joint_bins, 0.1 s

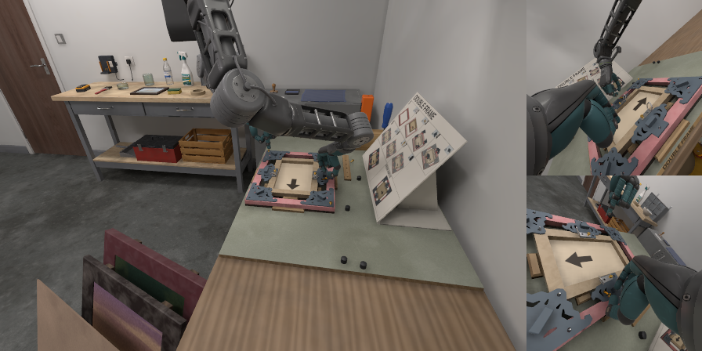R joints 9 42 -33 84 -100 74 77, 377 -260 902, 5 2 -100, -36 93 0, 5, tips 18 33 107, 18 62 108, 6 43 74, -10 40 66. L joints -19 19 -67 106 -62 -37 61, 188 -115 955, 32 -24 -92, -72 56 -40, 0, tips 21 -44 80, 17 -48 125, 6 -44 75, -10 -40 66. Torso joints 601. Base. Camera 133 -1050 1392, 3 86 -52, 100 -6 -5

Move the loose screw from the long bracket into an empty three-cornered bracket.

131 126 126 124 127 131 126 13 128 128 128 128 128 128 128 128 128 128 128 128 128 128 128 128 128 128 128 0 128 128 128 128 128 128 128 128 128 128 128 128 128 128 128 128
